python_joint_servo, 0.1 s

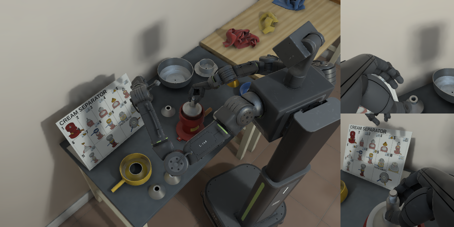R joints 58 0 -78 109 35 -64 86, 332 253 1023, -32 56 -77, 87 50 0, 13, tips 12 25 104, 20 51 105, 5 51 105, -8 35 47, -18 35 43. L joints -20 61 48 112 88 -66 25, 442 441 1117, 28 -53 -80, -95 -25 -17, 30, tips 12 -18 105, 20 -60 105, 5 -60 105, -8 -34 56, -18 -33 50. Torso joints 763. Base. Camera -425 751 2117, 54 -27 -80, -45 -90 0
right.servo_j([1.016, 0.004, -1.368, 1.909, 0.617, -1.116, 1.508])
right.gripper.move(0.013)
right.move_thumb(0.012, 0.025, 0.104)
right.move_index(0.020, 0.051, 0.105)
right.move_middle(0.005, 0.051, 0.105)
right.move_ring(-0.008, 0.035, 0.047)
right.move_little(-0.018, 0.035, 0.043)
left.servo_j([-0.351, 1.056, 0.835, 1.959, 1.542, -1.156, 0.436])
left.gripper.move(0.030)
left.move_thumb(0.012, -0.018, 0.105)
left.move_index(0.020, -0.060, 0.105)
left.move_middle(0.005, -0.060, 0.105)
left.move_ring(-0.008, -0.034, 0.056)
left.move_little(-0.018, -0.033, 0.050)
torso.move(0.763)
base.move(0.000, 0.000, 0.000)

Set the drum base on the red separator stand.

right.servo_j([1.003, 0.007, -1.377, 1.902, 0.603, -1.103, 1.504])
right.gripper.move(0.001)
right.move_thumb(0.016, 0.047, 0.096)
right.move_index(0.018, 0.041, 0.101)
right.move_middle(0.005, 0.041, 0.100)
left.servo_j([-0.352, 1.055, 0.835, 1.960, 1.542, -1.156, 0.435])
left.move_index(0.020, -0.061, 0.105)
left.move_ring(-0.008, -0.034, 0.055)
